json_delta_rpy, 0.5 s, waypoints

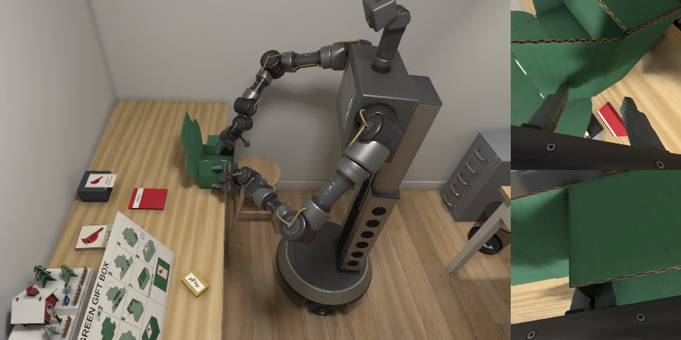R 645 -138 836, 57 7 -82, -12 99 0, 2. L 611 101 904, 73 -43 -53, -10 70 -70, 65. Base. Camera 399 1097 1976, 3 -70 -71, -99 -10 5

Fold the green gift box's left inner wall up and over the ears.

{"right": {"position": {"x": -0.7, "y": 1.1, "z": 0.0}, "rotation": {"roll": -0.1, "pitch": -0.2, "yaw": 0.7}, "grip": 0.00}, "left": {"position": {"x": 29.7, "y": -27.0, "z": -23.6}, "rotation": {"roll": 10.1, "pitch": 7.1, "yaw": -3.4}, "grip": 0.54}, "base": {"forward": 0.1, "left": 0.0, "turn_left": 0.0}}
